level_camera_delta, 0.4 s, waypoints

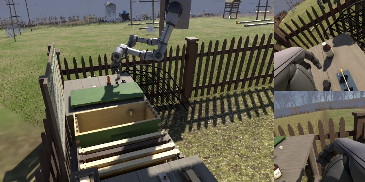R -156 656 1980, -1 70 -71, -100 -8 -6, 48, tips 15 15 124, 23 79 125, 5 78 125, -11 40 66, -27 37 60. L -165 680 1617, 14 99 -7, 51 -13 -85, 42, tips 15 -7 120, 24 -86 123, 5 -44 74, -11 -40 66, -27 -38 59. Base. Camera 783, 0 47 88, 100 1 0

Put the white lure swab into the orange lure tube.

R500500500500501500501t500500500i500500500m500500500r500500499l500500500 L508509498492467492477t500483488i499517487m500500500r500500500l500500500 B500500500
